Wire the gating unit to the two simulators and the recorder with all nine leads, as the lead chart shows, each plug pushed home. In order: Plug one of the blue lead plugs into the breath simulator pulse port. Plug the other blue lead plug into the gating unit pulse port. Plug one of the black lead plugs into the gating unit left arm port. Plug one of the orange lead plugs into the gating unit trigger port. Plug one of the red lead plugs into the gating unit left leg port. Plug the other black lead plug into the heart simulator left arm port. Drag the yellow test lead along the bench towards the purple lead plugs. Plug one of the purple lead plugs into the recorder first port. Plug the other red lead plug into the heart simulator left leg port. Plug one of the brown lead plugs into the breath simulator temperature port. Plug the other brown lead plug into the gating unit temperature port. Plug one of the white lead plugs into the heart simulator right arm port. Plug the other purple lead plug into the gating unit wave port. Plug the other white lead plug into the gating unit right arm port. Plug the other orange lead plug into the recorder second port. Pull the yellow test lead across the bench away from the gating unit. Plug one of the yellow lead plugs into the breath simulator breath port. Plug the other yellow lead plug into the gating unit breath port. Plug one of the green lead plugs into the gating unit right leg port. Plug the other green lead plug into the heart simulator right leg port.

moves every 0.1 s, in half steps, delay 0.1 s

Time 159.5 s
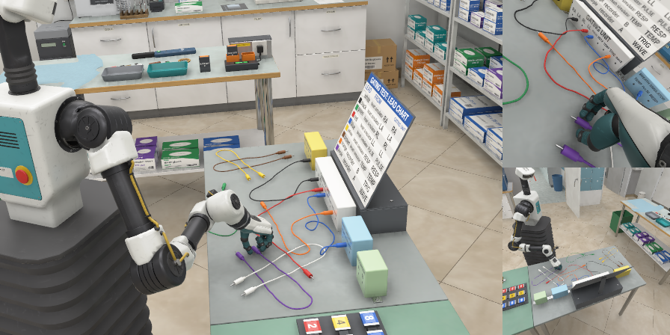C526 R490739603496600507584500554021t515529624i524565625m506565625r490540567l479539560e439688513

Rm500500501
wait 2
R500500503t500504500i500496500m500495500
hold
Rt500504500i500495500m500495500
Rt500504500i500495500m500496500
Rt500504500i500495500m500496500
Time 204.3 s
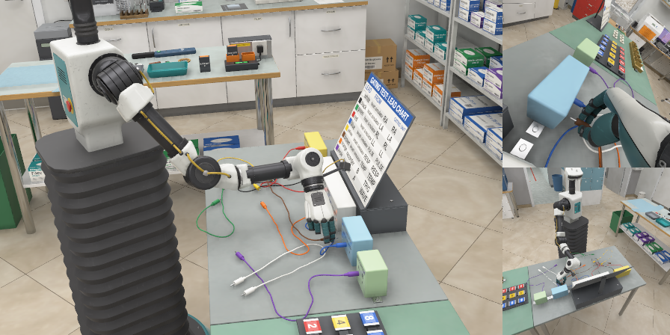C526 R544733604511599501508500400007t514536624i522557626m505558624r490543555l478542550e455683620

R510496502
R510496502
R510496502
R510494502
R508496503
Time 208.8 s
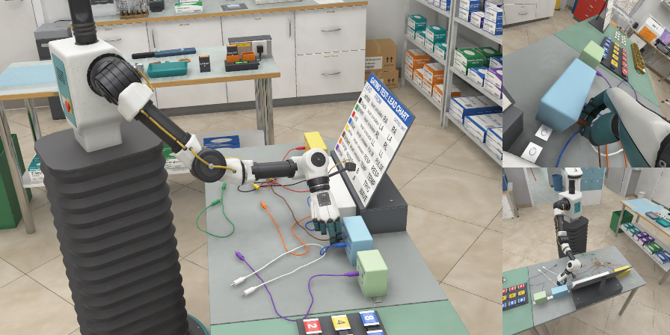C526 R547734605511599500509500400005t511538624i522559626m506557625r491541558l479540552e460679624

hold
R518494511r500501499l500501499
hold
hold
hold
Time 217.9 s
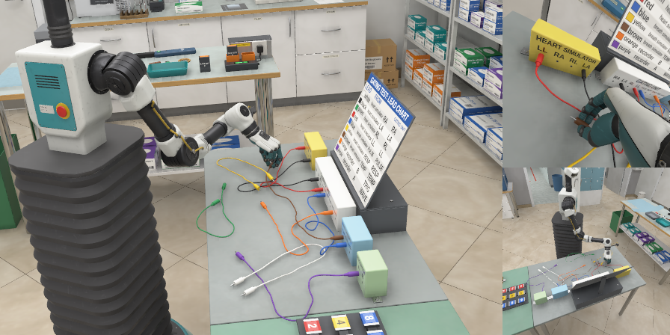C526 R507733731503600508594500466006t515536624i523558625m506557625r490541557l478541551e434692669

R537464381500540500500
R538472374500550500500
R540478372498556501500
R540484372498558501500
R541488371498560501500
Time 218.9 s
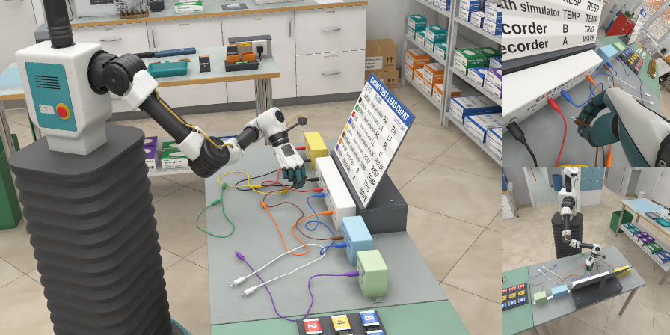C526 R528727669508600503532500405006t515536624i523558625m506558625r490543556l478541551e463674630

R544518398500538500500
R536526426500522500500
R523522459499508498500
R510510484
hold
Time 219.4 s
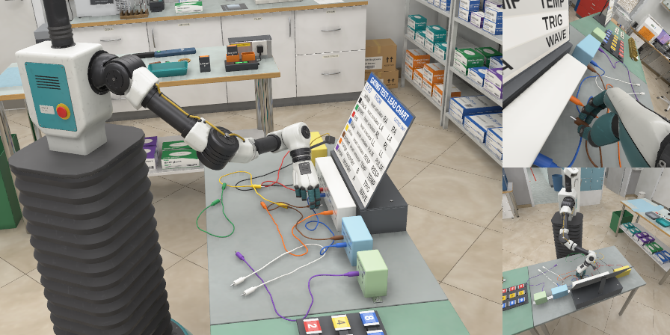C526 R537732649508600501509500400006t515536624i523558625m506558625r490543556l478541551e466668627

hold
hold
hold
hold
R497496503
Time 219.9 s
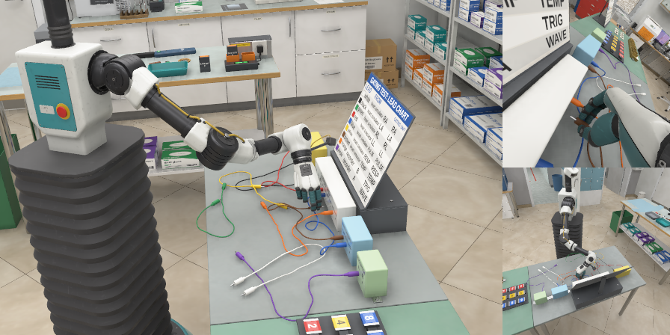C526 R538732649508600500509500400006t515536624i523558625m506558625r490543556l478541551e466669627

hold
hold
hold
hold
hold
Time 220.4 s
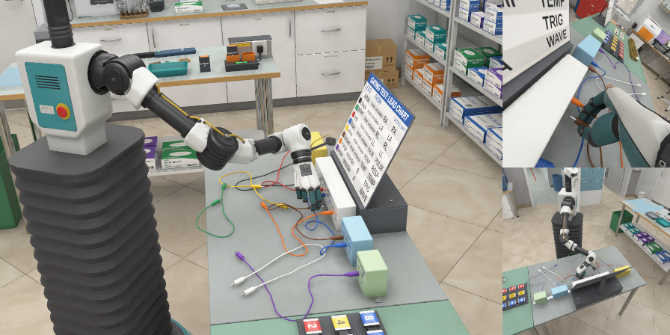C526 R537732649508600500510500400006t515536624i523558625m506558625r490543556l478541551e466669627

R501498502501498502500
R506498500500496503500
R508498501
R510498502
R510496502500498500500t500520492i499490496
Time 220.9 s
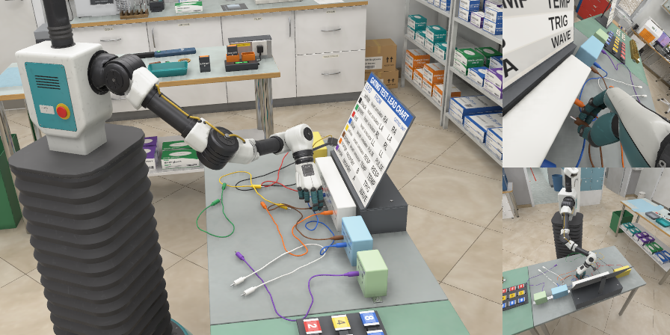C526 R539733649507600501511500401006t515536624i523558625m506558625r490543556l478541551e466669629

R510496502
R510496502
R510496502
R510496502
R508496503
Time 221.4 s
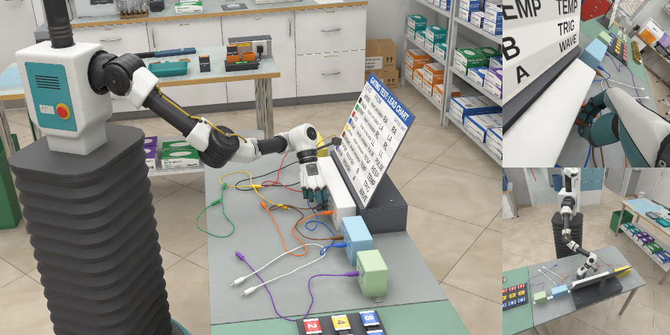C526 R543733650507600501512500401006t514536624i524557625m506558625r490543556l478541551e467670633

R508496503
R508494503
R508494503
R510494505
R508496506
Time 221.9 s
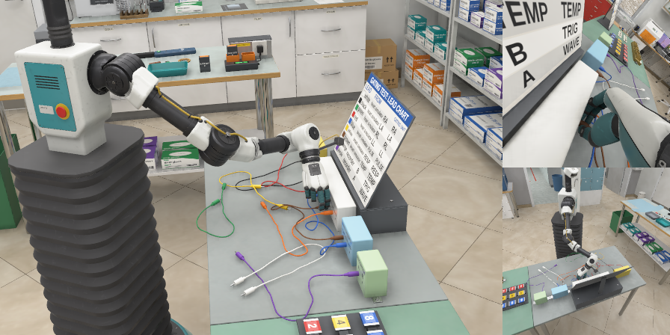C526 R544733650506600501512500401006t514536624i524557625m506558625r490543556l478541551e467670637

hold
Rt503520492m499488494
hold
hold
R500496503t501511496i499495498m500494497
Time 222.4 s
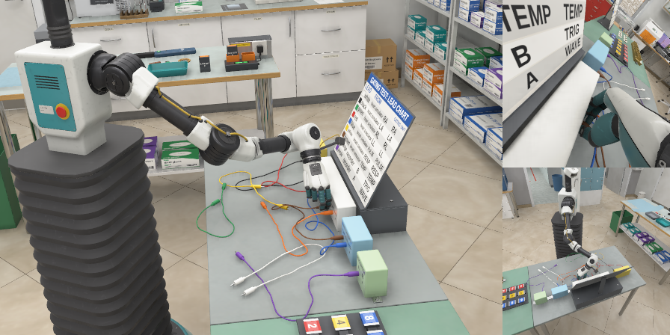C526 R545733650507600500512500401006t514536624i524557625m505557625r490543556l478541551e467670638

R496496501t500501500i500499500m501499500
R490498501499502496500t500498500i500502500m501502500
R483502499501504492500t500497500i500503500m500504500
R480502499502504493500
R482500497500502494500
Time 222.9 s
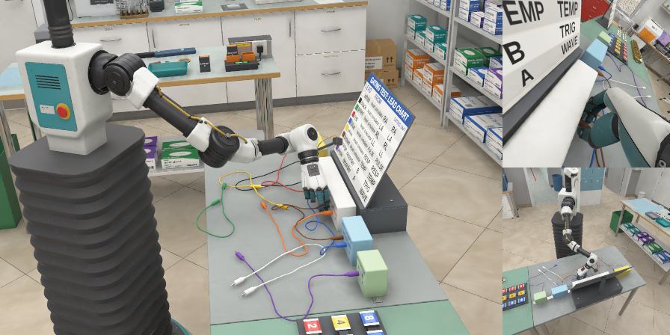C526 R543734650511599501510500400013t514533624i524561625m505561625r490543556l478541551e466671633

Rr500499501l500499501
R494496500m501500500r500499502l500499504
Rt501499500i500501500r500498506l500499503
R497496500
Rr500499504l500500502
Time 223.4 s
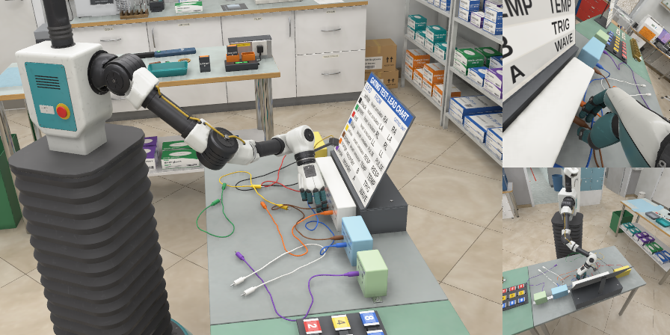C526 R542734650512599500510499400015t514532624i524562625m506562625r490541561l478540554e466671631

R497496500502500499500t501504500i500496500m500495500r500499505l501499505
hold
Rt500504500i500496500m500495500
Rt500499500i500501500m500495500
Ri500501500m500495500
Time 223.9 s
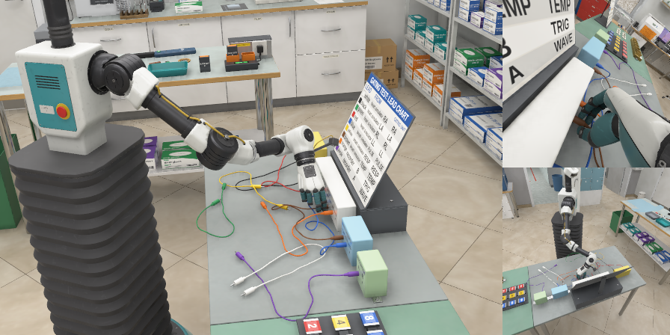C526 R542734650512599501510500400009t515533625i524559625m506556626r490540566l479539559e466670631

Rt501506498i499497499m500498499
Rt502520494i498491497m500494496r500501498l500500498
Rt503530488i497486495m499489493r500500497
Rt504531486i497485494m499487492r500500497l501500497
R498496501m499486492r500500497
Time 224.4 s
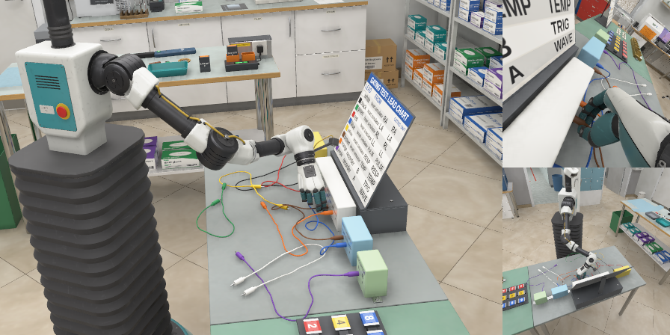C526 R542734650512599501510500400006t515536624i523558625m507555625r490540563l479539557e466670631

R501496502r500500497l501501498
R505496503i498485494r500500497l500500498
R510494505500500500500t504530486i498484494r500500497l500500498
R515494508
R519494510t504531486m496486493r500501497l500501498
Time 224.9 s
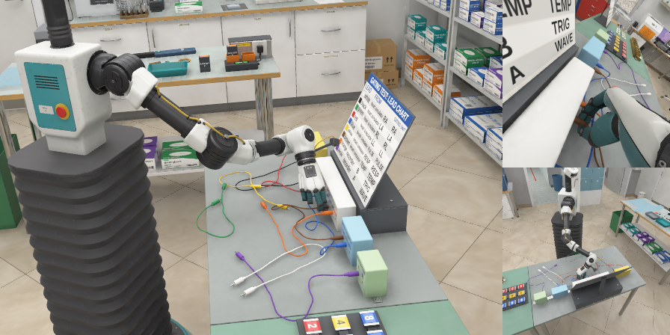C526 R542734650511599501509500400005t515536624i524557625m510555625r490540559l479540554e466671634

R520494511
R520494511
R520494511m495485493r499501499l500501499
R522494513
hold
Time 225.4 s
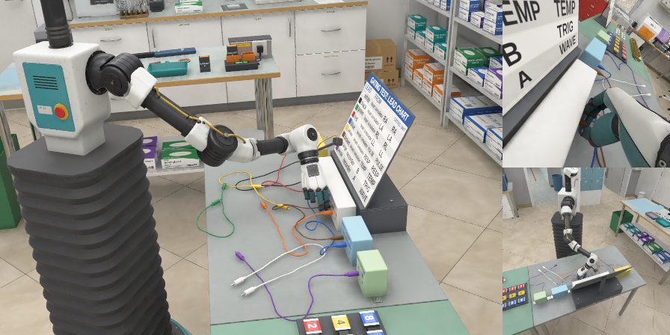C526 R545734650511599500508499400005t510537623i524558626m500555626r490541557l478541552e466671639

Rt508530487m505485492r500502499l500501499
hold
hold
hold
R508496506500498497500
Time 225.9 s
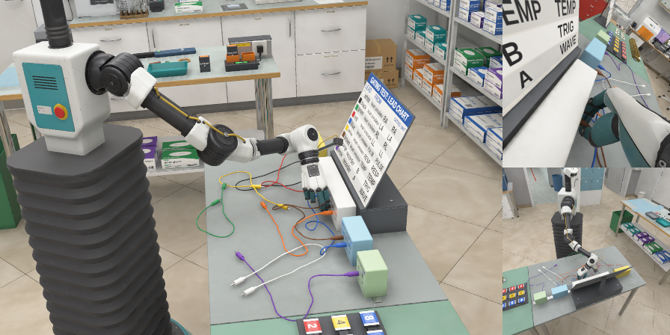C526 R544734650510599500508499400006t512537624i524558626m509557626r490543556l478542551e466672639

R500496503500500500500t505520492i497490496m496489494r500499502l501499502
R498496501t504504498i499500498m497499497r500498506l501497504
R497492503t503493501i500506500m499507499r500499506l500499505
R487468501498498501500t503491501i500506500m500508499r500499504l500499504
R474444501498498504500t502491501i500505500m500508500r500500502
